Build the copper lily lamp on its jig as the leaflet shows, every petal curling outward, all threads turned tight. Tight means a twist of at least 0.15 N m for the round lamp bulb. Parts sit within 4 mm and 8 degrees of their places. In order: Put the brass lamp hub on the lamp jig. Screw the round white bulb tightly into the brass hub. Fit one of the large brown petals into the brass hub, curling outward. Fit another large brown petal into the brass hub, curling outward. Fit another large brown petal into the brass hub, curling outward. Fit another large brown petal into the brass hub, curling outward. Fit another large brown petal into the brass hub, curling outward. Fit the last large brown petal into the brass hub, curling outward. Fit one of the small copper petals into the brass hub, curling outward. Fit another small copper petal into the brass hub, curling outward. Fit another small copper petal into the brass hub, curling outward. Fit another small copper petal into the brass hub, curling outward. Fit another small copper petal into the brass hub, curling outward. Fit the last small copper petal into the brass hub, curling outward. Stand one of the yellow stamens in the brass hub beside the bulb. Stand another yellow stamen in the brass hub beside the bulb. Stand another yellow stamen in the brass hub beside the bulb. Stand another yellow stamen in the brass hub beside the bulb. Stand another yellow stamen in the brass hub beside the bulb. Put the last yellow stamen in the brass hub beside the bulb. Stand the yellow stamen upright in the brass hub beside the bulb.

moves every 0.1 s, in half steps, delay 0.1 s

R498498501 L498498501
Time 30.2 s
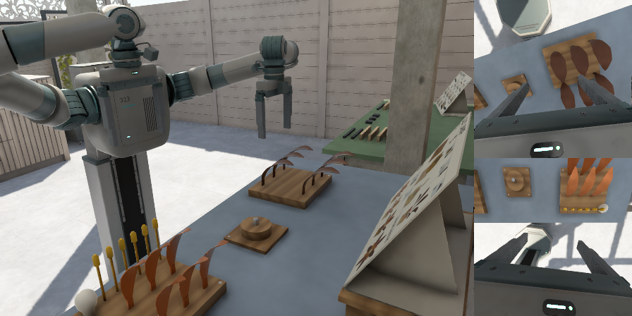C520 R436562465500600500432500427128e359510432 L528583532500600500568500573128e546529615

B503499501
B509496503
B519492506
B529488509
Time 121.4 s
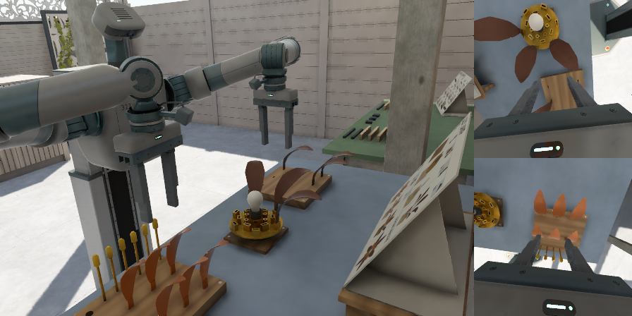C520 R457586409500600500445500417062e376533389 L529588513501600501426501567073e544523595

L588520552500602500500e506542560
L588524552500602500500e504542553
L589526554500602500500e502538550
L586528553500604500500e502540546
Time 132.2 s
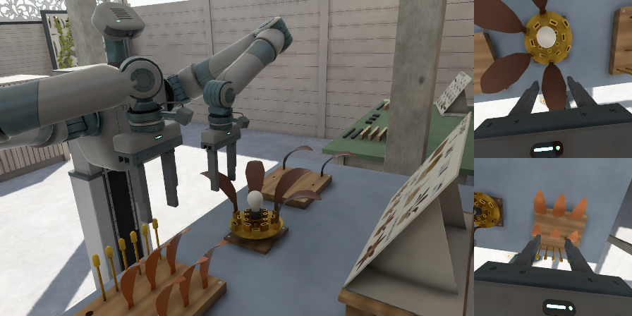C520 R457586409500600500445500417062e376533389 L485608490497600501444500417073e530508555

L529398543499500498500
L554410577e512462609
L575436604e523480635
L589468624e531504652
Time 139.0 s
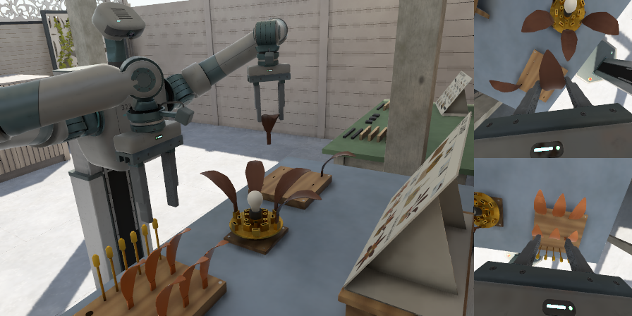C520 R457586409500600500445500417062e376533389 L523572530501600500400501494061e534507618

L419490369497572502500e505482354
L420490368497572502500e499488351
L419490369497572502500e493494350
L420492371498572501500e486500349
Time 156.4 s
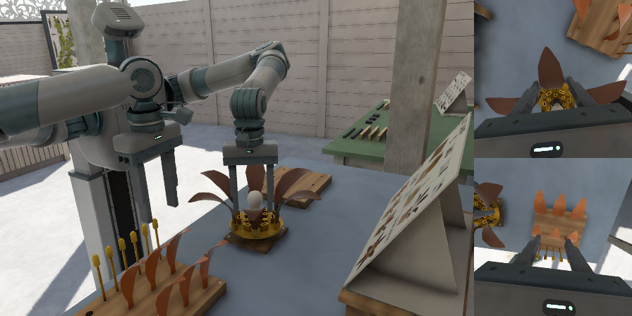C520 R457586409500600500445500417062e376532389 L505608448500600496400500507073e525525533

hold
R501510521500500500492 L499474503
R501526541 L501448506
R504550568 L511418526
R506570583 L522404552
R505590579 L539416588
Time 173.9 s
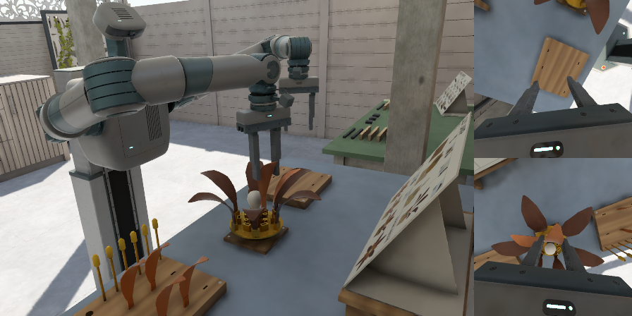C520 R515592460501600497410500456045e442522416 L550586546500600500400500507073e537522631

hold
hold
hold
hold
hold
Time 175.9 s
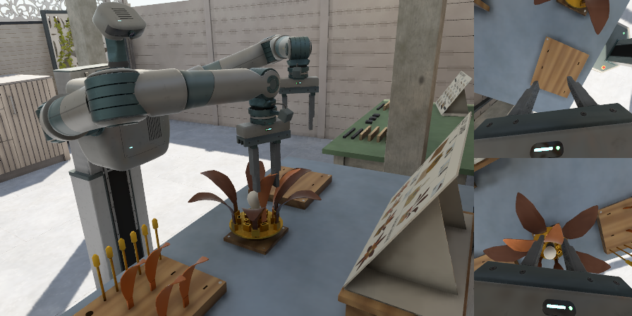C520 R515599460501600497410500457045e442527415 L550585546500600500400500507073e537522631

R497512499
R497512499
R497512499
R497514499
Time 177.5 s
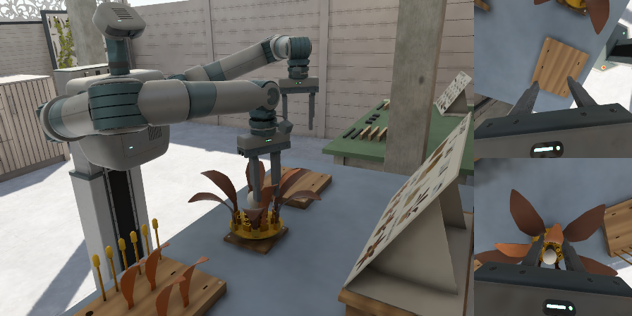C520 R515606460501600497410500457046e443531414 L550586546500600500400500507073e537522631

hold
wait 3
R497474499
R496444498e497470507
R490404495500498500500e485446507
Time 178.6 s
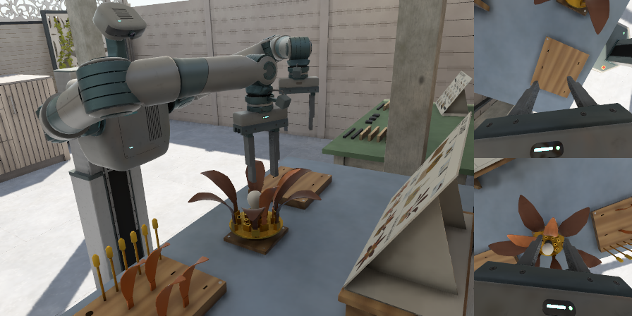C520 R512589458502600497411500454054e438521414 L550586547500600499400500507073e536522631

R379454412501472502500e382496429
R369484404501470502500e370516424
R367506403502468503500e364530426
R365518404502468503500e361540432
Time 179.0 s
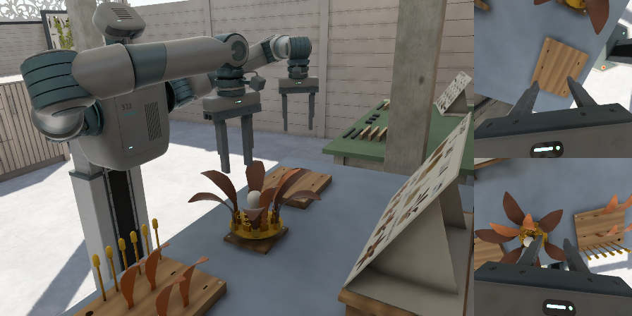C520 R494579445502600498418500442054e419518403 L550585546500600499400500507073e537522631

R365526404502468503500e359546440
R366534406502468503500e357552449
R369542406501468502500e356556459
R374558411499472503500e361562467
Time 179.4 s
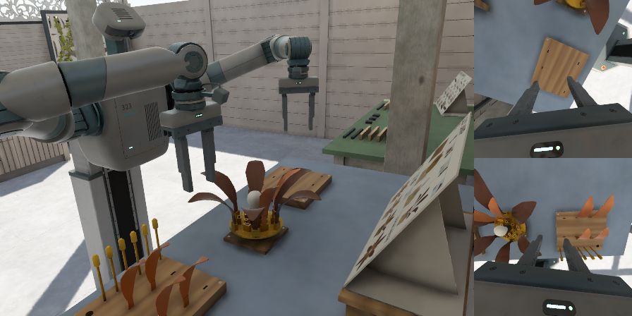C520 R473582429502600499430501428054e395525393 L550585546500600499400500507073e537522631

R382576417499476503500e369566476
R404598434499482503500e395568484
R432614453499488503500e424564490
R460614473e456552494
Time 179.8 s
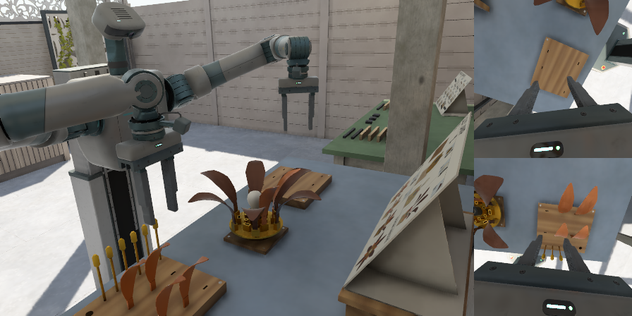C520 R454594415501600500442501419054e373535388 L549585546500600500400500507073e537522631

R481604488
R493580497
R497558502500500500500
R497532502
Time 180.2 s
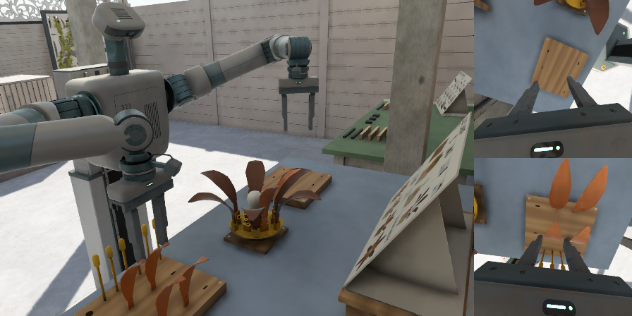C520 R449611411500600500444500417054e367543387 L550585546500600500400500507073e537522631

R497516502
R498504501
hold
hold
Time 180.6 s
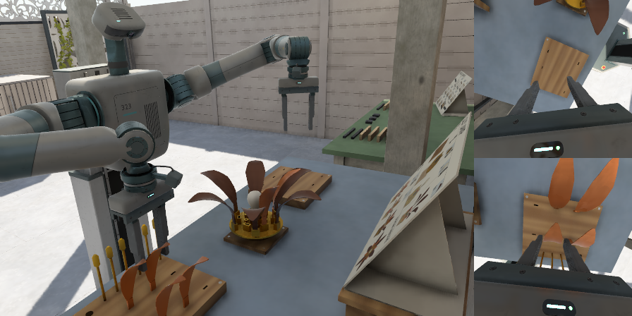C520 R449616411500600500444500417054e367545387 L550585546500600500400500507073e537522631

hold
hold
R499498503
R500498504
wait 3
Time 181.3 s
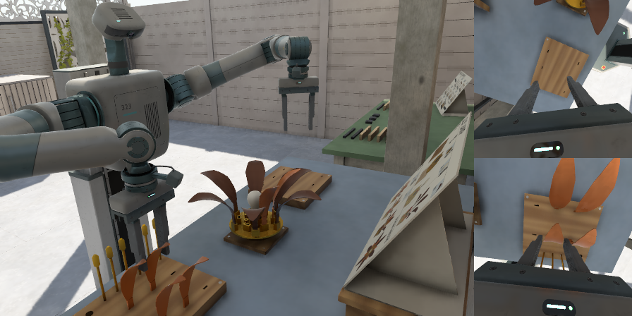C520 R449616412500600500444500417054e368545387 L550585546500600500400500507073e537522631

hold
R498498501500500500460
R498498501500500500460
R498498501500500500460
R498498501500500500490
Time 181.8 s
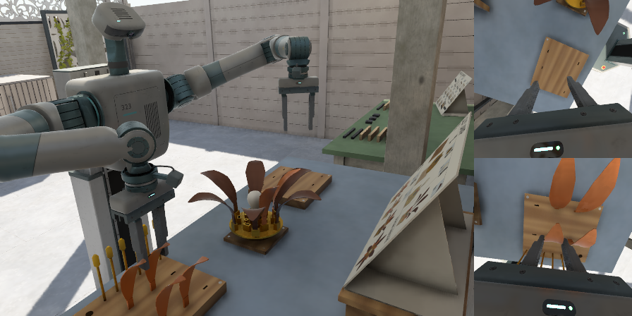C520 R449616412500600500444500417045e368545387 L550585546500600500400500507073e537522631

R498498501500500500490
R498498501500500500490
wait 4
R498474501
R499444503
R503404505499506498500
R509376511500512500500
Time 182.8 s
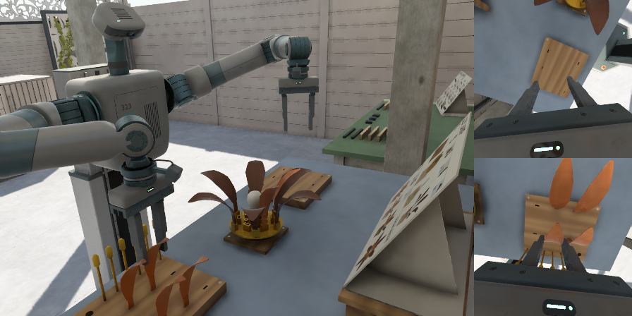C520 R449611412500600500444500417045e368544387 L550585546500600500400500507073e537522631

R522360524500530500500e537436508
R536358541500546500500e558424511
R552372560500564500500e578418516
R567388572500574500500e595418522
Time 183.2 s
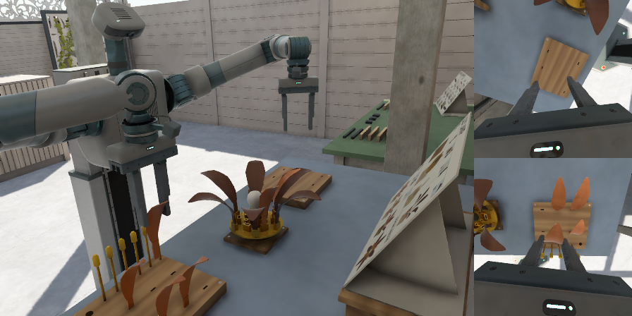C520 R453589416501600500430500429045e372535388 L549585546500600500400500507073e537522631

R578410583499582498500e609420530
R585428591499584498500e616424537
R592446599499586498500e620428544
R596458601499586498500e624434551
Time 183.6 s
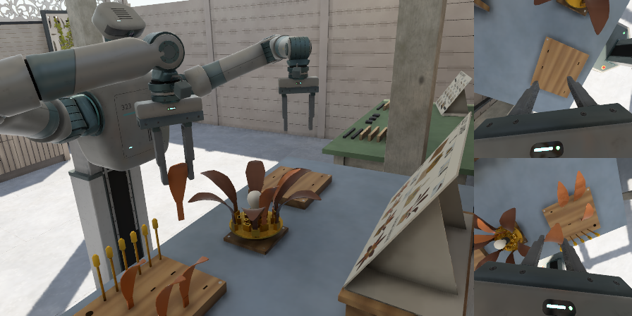C520 R466575429500600499406500467045e388521392 L550586546500600500400500507073e537522630

R598472604499586498500e624440558
R599486606499586498500e624448565
R598508604499584498500e623462568
R595530599499580498500e619476569
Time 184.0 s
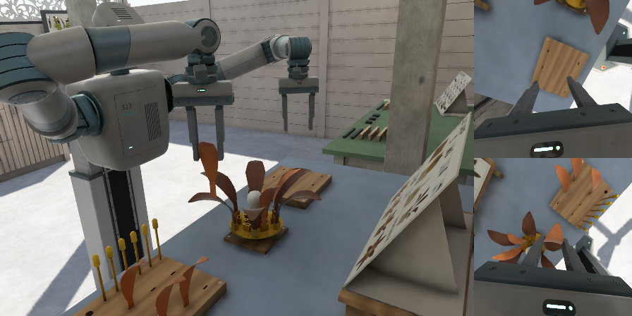C520 R483571446499600498401500515045e408510402 L550586546500600500400500507073e537522631

R582564586499570498500e607498557
R565590568499556498500e590522541
R541602545501538497500e566538521
R522600524501522497500e544544506
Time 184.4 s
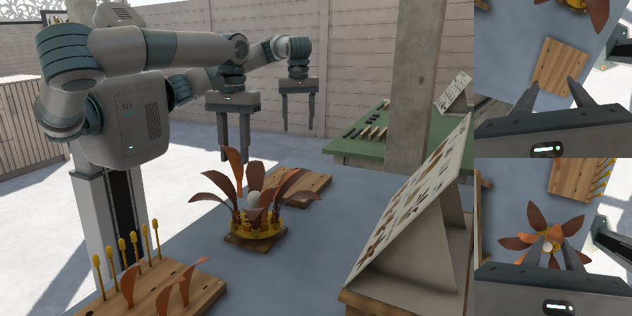C520 R496581460498600497414500551045e426508412 L550586547500600500400500507073e537522631

R508580509
R499560503
R498534501
hold
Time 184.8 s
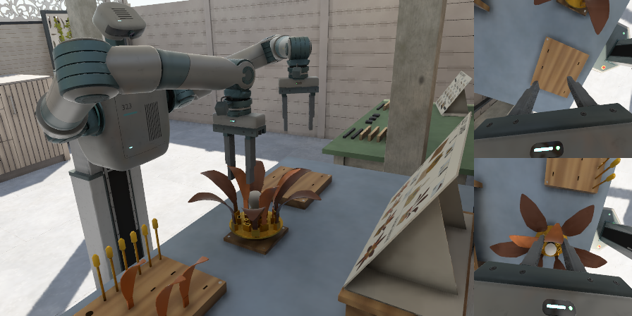C520 R498594462499600497418501557045e432514413 L550585546500600500400500507073e537522631

hold
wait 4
R495498499
hold
hold
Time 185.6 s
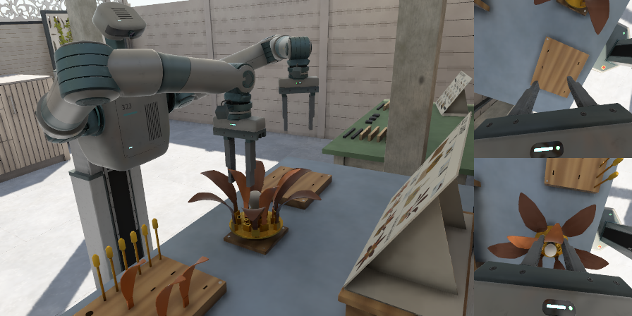C520 R499596462499600497417501556045e432515412 L550586546500600500400500507073e537522631

R496498498
hold
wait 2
R497502499
R497506499
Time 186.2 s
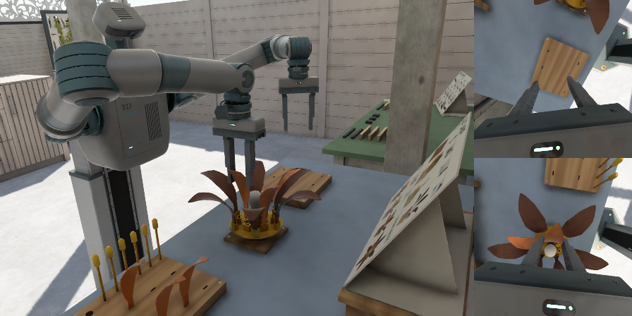C520 R498596462499600497417501556045e432515412 L550586546500600500400500507073e537522631

R496510500
R496512500
R496512500
R497512499
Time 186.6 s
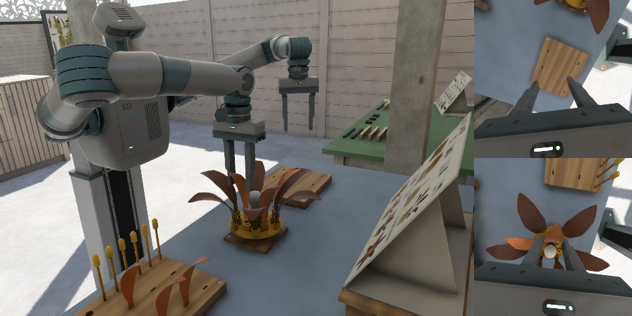C520 R498597462499600497417501556045e432516412 L550586546500600500400500507073e537522631

R497512499
R497512499
R497512499
R497512499
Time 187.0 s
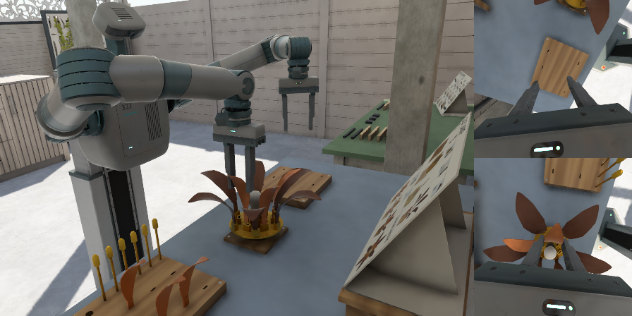C520 R498600461499600497417501556045e433517411 L550586546500600500400500507073e537522631

R497512499
R496512500
R496514500
R497514499
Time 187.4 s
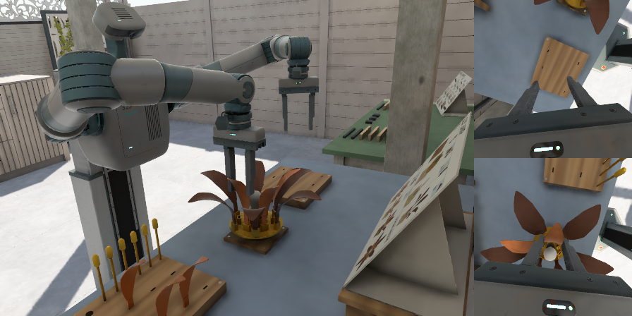C520 R498602461499600497417501556045e433519411 L550585546500600500400500507073e537522631

R497514499
R497512499
R497512499
R497512499
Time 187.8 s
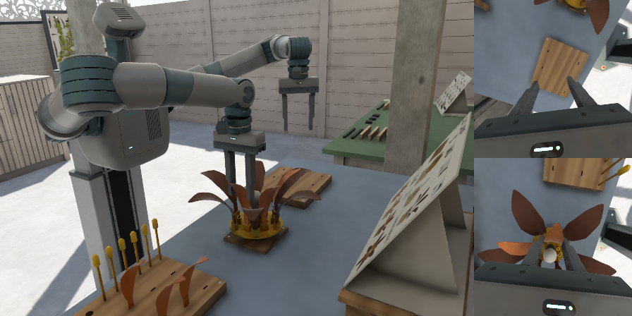C520 R498605462499600498417501557045e433520411 L550586546500600500400500507073e537522631

hold
R497504499
hold
hold
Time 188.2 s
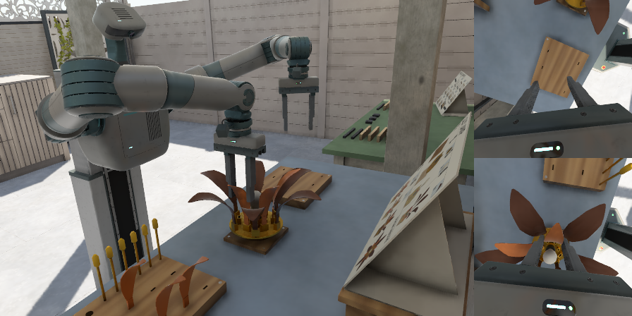C520 R498606461499600497417501556045e434521411 L550585546500600500400500507073e537522631

hold
R497500499500500500510
R497500499500500500509
hold
hold
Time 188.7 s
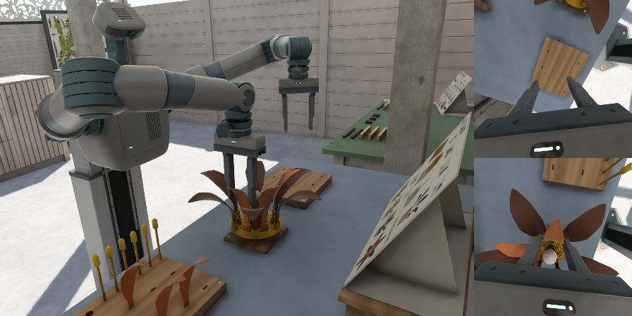C520 R498606461499600497417500556054e434521411 L550586546500600500400500507073e537522631

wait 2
R496474500
R495444499500498500500
R493406492500494500500e478450506
R488382479500484500500
R477378453502466499500
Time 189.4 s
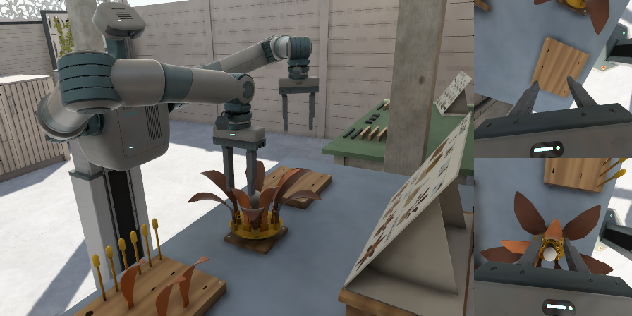C520 R498599461499600497417500556054e432518411 L550586546500600500400500507073e537522631

R463392424502446499500
R452422398502428499500
R446454383500416500500
R443482378500412500500e412536443
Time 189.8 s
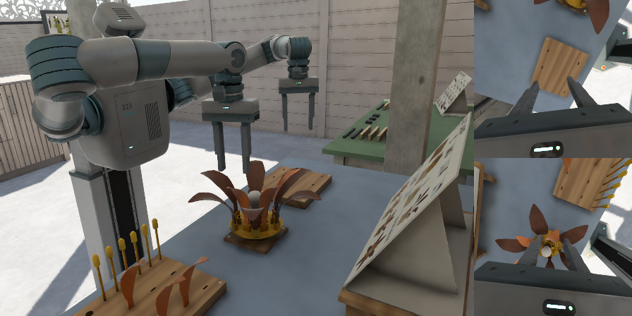C520 R494582451500600498405501533054e421512407 L550585547500600499400500507073e537522631

R442502376501410502500e414544447
R442516376501408502500e414550451
R440524377499408503500e418552456
R443532378498408501500
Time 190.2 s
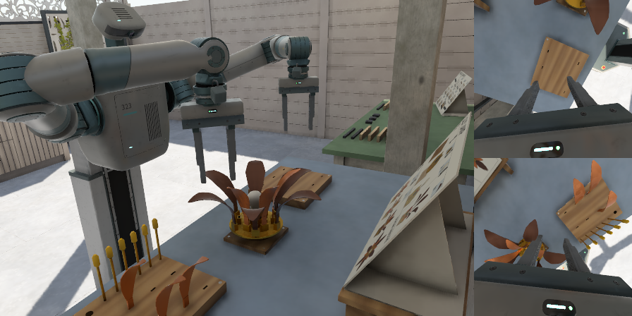C520 R485580431501600499401501483054e406519397 L550585546500600500400500507073e537522631

R444542380498408501500
R445558381500414500500
R447574389500422500500
R457596409498442501500e448560480
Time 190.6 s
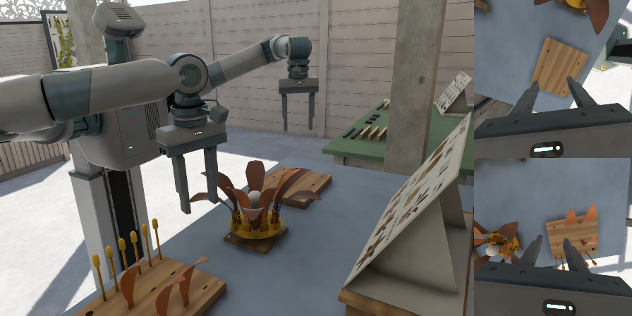C520 R476587411501600500423501436054e393528391 L550585546500600500400500507073e536522631

R467612434498460501500e463556485
R479612461
R490602483
R495578496
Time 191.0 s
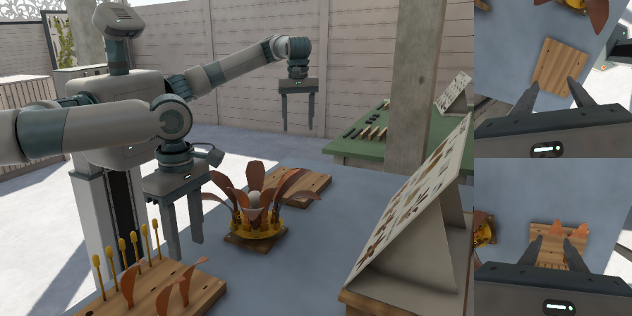C520 R470604398500600501443501418054e385538388 L550585546500600500400500507073e537522631

R498558501
R498532501
hold
L498498501
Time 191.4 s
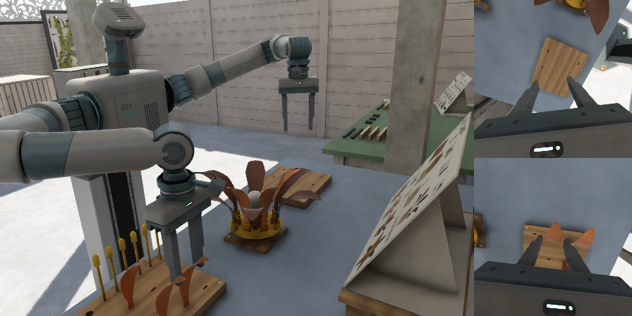C520 R470615398500600500444500417054e385543387 L550585546500600500400500507073e537522631

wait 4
R499498503
R500498504
hold
hold
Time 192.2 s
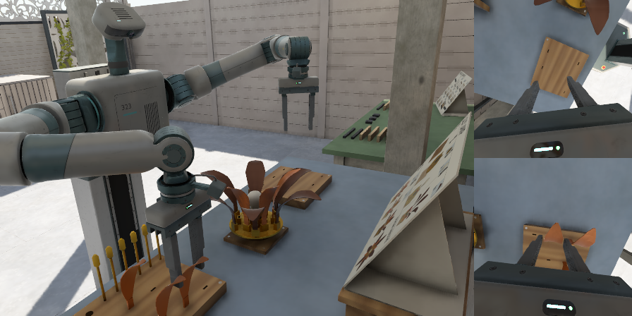C520 R470616398500600500444500417054e385543387 L550585546500600500400500507073e537522631

hold
hold
R498498501500498500460
R498498501500498500460
R498498501500500500460
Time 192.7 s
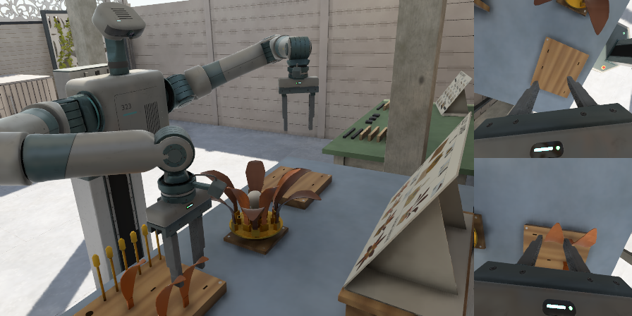C520 R470616398500600500444500417046e385543387 L550585546500600500400500507073e537522631

R498498501500500500490
R498498501500500500490
R498498501500500500490
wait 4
R498474501
R498448501
